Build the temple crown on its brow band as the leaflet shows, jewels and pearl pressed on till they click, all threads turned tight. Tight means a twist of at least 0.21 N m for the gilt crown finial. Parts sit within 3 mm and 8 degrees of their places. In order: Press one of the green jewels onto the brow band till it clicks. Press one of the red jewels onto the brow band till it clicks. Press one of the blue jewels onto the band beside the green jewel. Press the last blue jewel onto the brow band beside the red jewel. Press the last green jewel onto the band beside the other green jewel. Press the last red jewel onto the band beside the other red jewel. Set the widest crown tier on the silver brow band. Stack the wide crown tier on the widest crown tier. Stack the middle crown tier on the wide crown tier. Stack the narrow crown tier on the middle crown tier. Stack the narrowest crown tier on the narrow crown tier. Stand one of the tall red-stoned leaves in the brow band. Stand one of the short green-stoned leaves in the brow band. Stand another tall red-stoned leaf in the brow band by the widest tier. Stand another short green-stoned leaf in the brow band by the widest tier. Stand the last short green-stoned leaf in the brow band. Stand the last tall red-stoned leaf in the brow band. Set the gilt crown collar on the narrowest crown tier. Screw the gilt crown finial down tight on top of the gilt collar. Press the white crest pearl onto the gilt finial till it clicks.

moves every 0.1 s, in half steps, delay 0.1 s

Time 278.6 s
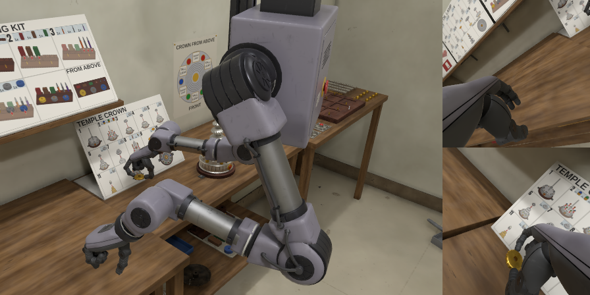C527 R437700588499600497408500538020t515522608i523570609m505544564r488542557l472539552e528642543 L444669437493600496593505463040t515481624i523425625m505426625r489460566l473462559e547633411

R584438566495548497500
R586436566495548497500
R586436564496546499500
R585438562496546499500
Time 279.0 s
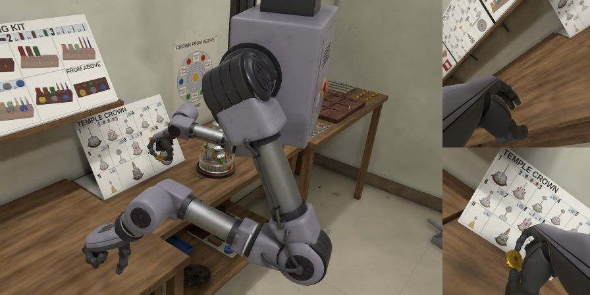C527 R455686602498600493427503568020t515522608i523570609m505544564r488542557l472539552e544643549 L444669437493600496593505463040t515481624i523425625m505426625r489460566l473462559e547633411

R585438562496546499500
R585436562496548499500
R588434563496548499500
R588436563497548497500
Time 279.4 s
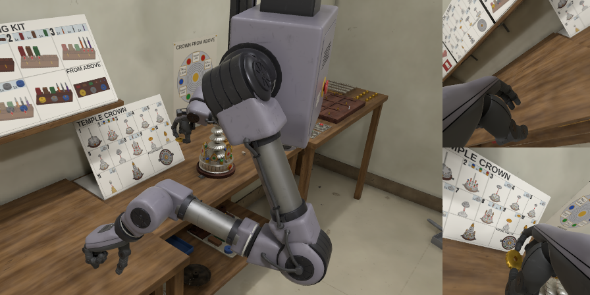C527 R472673614494600492453505588020t515522608i523570609m505544564r488542557l472539552e560639563 L444669437493600496593505463040t515481624i523425625m505426625r489460566l473462559e547633411

R588434563499552496500
R585432560503554495500
R582438558505556495500
R580452559508560490500
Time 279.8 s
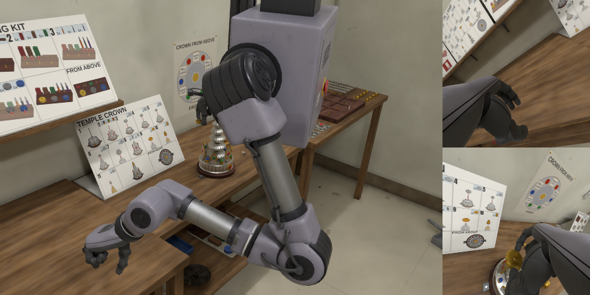C527 R490659627493600495489505599020t515522608i523570609m505544564r488542557l472539552e575624585 L444669437493600496593505463040t515481624i523425625m505426625r489460566l473462559e547633411

R571474555507554488500
R558492546507546488500
R542502534506532490500
R519504516
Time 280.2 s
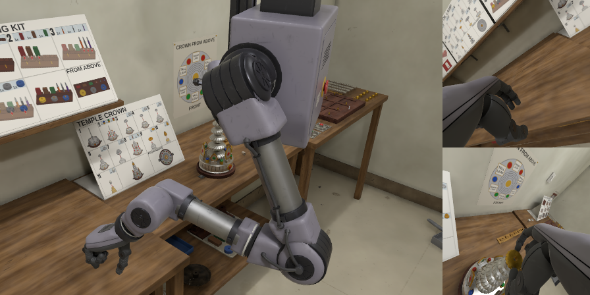C527 R504654637500600501526499597020t515522608i523570609m505544564r488542557l472539552e580607599 L444669437493600496593505463040t515481624i523425625m505426625r489460566l473462559e547633411

hold
hold
R500500500502500499500
hold
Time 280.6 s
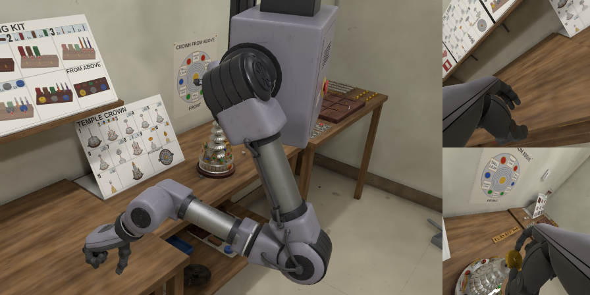C527 R506655638501600502528498596020t515522608i523570609m505544564r488542557l472539552e580608599 L444669437493600496593505463040t515481624i523425625m505426625r489460566l473462559e547633411

R500500500
R501502502499500502500
R502506499
R502508499499500504500
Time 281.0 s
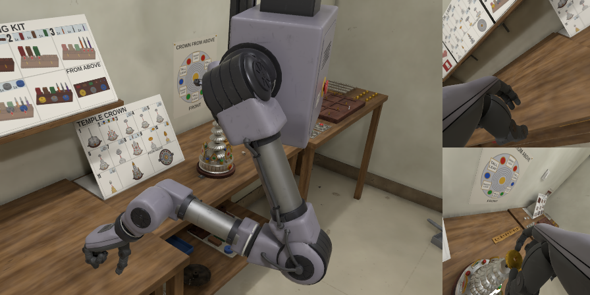C527 R506655639500600502529498596020t515522608i523570609m505544564r488542557l472539552e580608599 L444669437493600496593505463040t515481624i523425625m505426625r489460566l473462559e547633411

R501510498497500505500
R500508500499500504500
R500510500
R499510498
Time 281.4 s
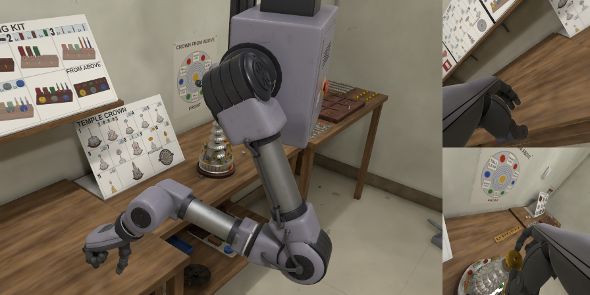C527 R506657638497600501529500596020t515522608i523570609m505544564r488542557l472539552e582605600 L444669437493600496593505463040t515481624i523425625m505426625r489460566l473462559e547633411

R500508500
R501506502
hold
hold
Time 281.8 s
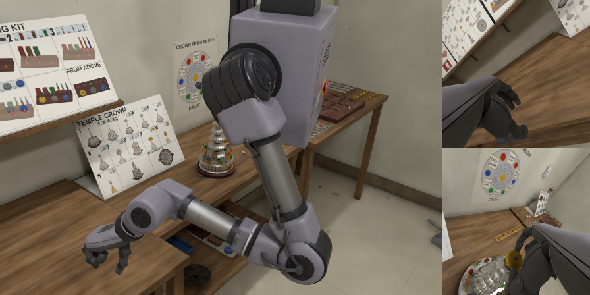C527 R506659638497600501529500596020t515522608i523570609m505544564r488542557l472539552e581608598 L444669437493600496593505463040t515481624i523425625m505426625r489460566l473462559e547633411

hold
R500508500
R500518500
R500520500
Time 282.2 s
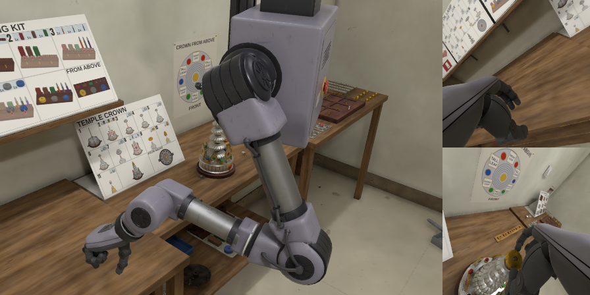C527 R506660638497600501529500596020t516522608i523570609m505544564r488542557l472539552e581609597 L444669437493600496593505463040t515481624i523425625m505426625r489460566l473462559e547633411

R500514500
hold
hold
hold
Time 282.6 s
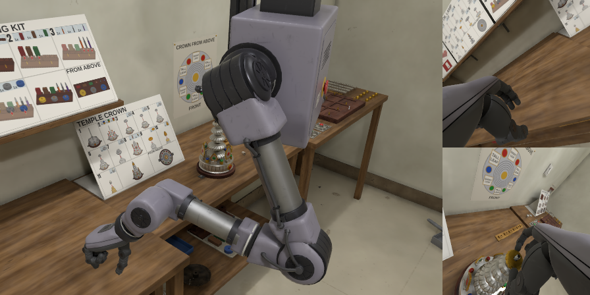C527 R506662638497600501529500596020t516522608i523570609m505544564r488542557l472539552e580613594 L444669437493600496593505463040t515481624i523425625m505426625r489460566l473462559e547633411

Rt500502500i500498500
Rt500501500i500499500
Rt500499500i500501500
hold
Rt500499500i500501500
Rt500498500i500501500
Rt500494501i500506500m500500501
Rt500493500m500499505r500499504l500499504
Rt500496500m500499507r500499505l500498505
Rt500499500m500499507r500499506l500498505
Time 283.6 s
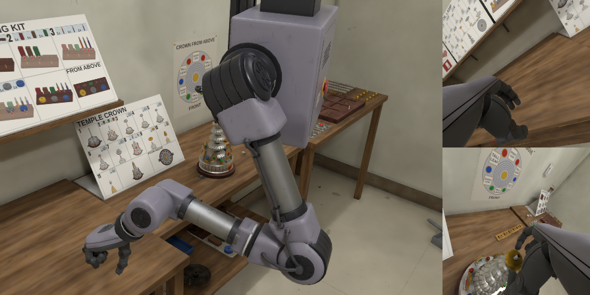C527 R506662638497600501529500596029t515516609i524576610m505544566r488541558l473539552e581613593 L444669437493600496593505463040t515481624i523425625m505426625r489460566l473462559e547633411

Rt500501500m500500505r500499505l500499504
hold
R501490498501498498500
R503472495506496492500r500500501l500500501
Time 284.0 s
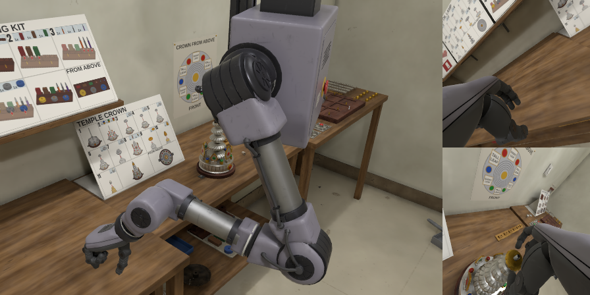C527 R506662638497600501529500596030t515516609i524577610m505543573r489540565l473537558e581613593 L444669437493600496593505463040t515481624i523425625m505426625r489460566l473462559e547633411

R518474481516488481500
R538496458525482470500
R559524434531478461500
R570538423534476458500m500500501
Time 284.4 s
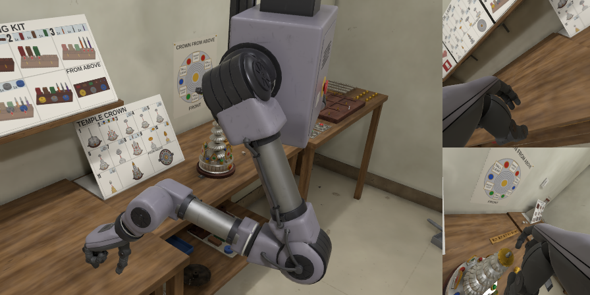C527 R510658635509599512520487597030t515516608i524577610m505543574r489540566l473537559e581619587 L444669437493600496593505463040t515481624i523425625m505426625r489460566l473462559e547633411

R564542431533478460500
R548546450530480465500
R527538470520486474500
R511520487509492487500
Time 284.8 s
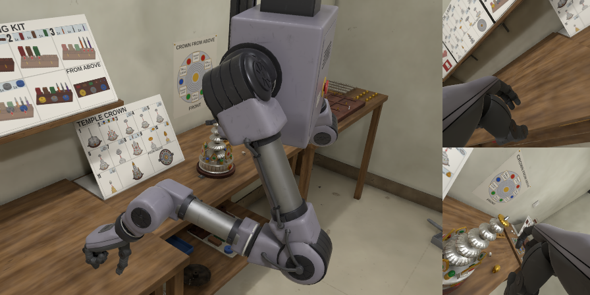C527 R523666622532588537498462592029t515516608i524577610m505543575r489540566l473537559e586632556 L444669437493600496593505463040t515481624i523425625m505426625r489460566l473462559e547633411

hold
hold
hold
Rt500500501i500501502
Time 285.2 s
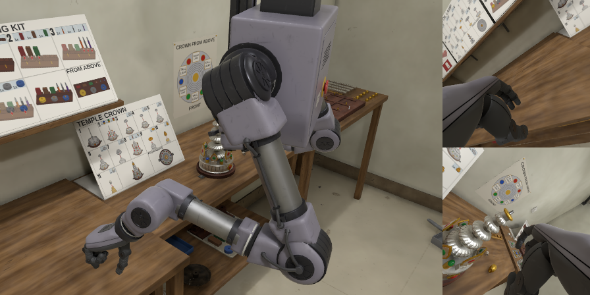C527 R525668621535584541492459591029t515516608i524577610m505543575r489540566l473537559e587633551 L444669437493600496593505463040t515481624i523425625m505426625r489460566l473462559e547633411

Rt500496507i500506509
Rt500487514i501517515
Rt500477513i502522512
Rt500477507i502517506
hold
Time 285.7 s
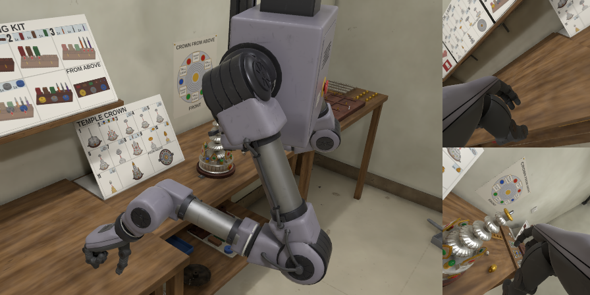C527 R525668621535584541492459591051t515503622i525595624m505543575r489540566l473537559e587633551 L444669437493600496593505463040t515481624i523425625m505426625r489460566l473462559e547633411

Ri500504499
hold
Rt500499500
hold
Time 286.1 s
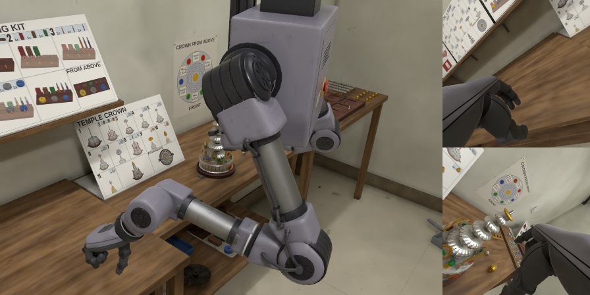C527 R525668621535584541492459591069t515488623i526602626m505543575r489540566l473537559e587633551 L444669437493600496593505463040t515481624i523425625m505426625r489460566l473462559e547633411

hold
R500498500t500501501i500501500
R500496500t500505501i500498500
Rt500508501i499494500
Rt500509501i499491500
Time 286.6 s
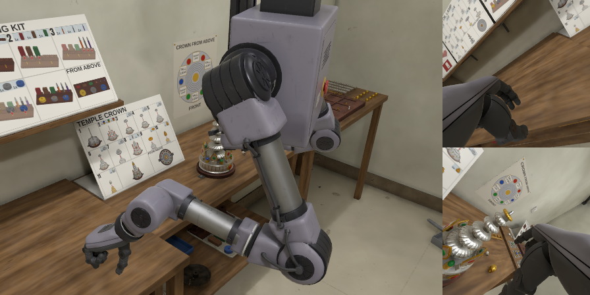C527 R525668621535584541492459591065t515491624i525599626m505543575r489540566l473537559e587632552 L444669437493600496593505463040t515481624i523425625m505426625r489460566l473462559e547633411

Rt500510500i499490499
Rt500511500i499490499
Rt500511500i499490500
Rt500511500i499490500 B499499501
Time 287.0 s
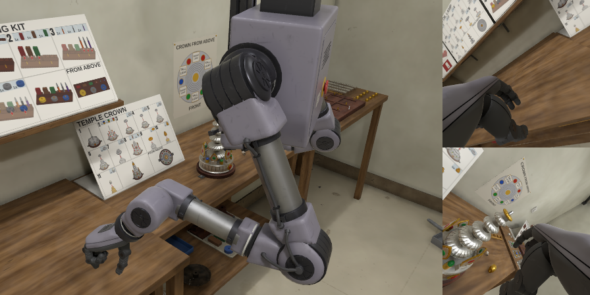C527 R525668621535584541492459591046t515504624i524586625m505543575r489540566l473537559e587632552 L444669437493600496593505463040t515481624i523425625m505426625r489460566l473462559e547633411

Rt500511500i500494500 B496495503
Rt500504500i500495500 B490489507
Rt500502500 B483482511
R504500501t500501500 B476475516
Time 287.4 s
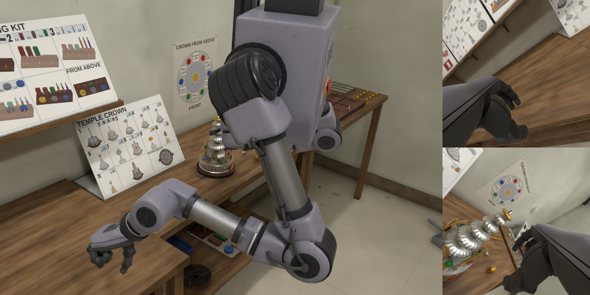C527 R526668622534584542491459591032t515514624i523578626m505543575r489540566l473537559e589632553 L447669438493600496593505464040t515481624i523425625m505426625r489460566l473462559e550633413

Rt500502500 B471467521
Rt500502500i500496500m500500499r500500499 B466462524
Rt499500500i500499500r500501500 B462457527
Rt500501500i500501500r500500501 B458453530
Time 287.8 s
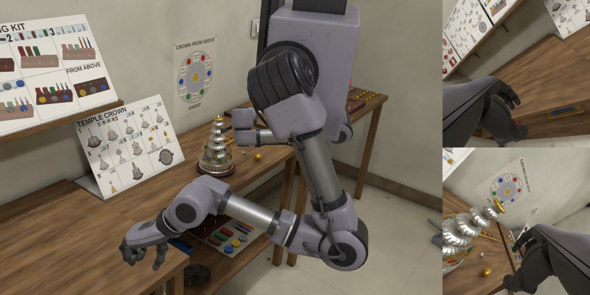C527 R534668631532584544485459590029t515515624i523575626m505543574r489540566l473537559e600632564 L467669441493600495595505470040t515481624i523425625m505426625r489460566l473462559e569633422

Ri500502500r500500501 B456450531
Rt500501500m500500501 B453447533
B453446534
B454447534
